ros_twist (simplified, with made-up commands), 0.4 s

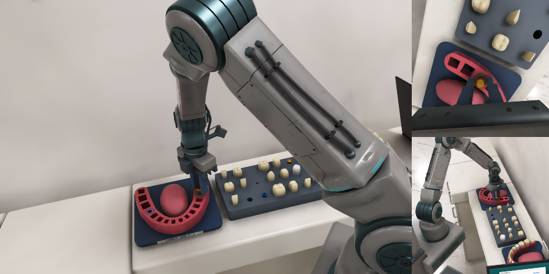R 523 -110 69, 3 0 -100, -97 23 -3, 25. Base. Camera 77 379 627, 54 -66 -52, -81 -58 -11

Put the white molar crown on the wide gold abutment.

twist: {linear: {x: -0.030, y: -0.022, z: 0.072}, angular: {x: 0.00, y: 0.00, z: -0.11}}
gripper: {position: 0.025}
cmd_vel: {linear: {x: 0.000, y: 0.000}, angular: {z: 0.000}}
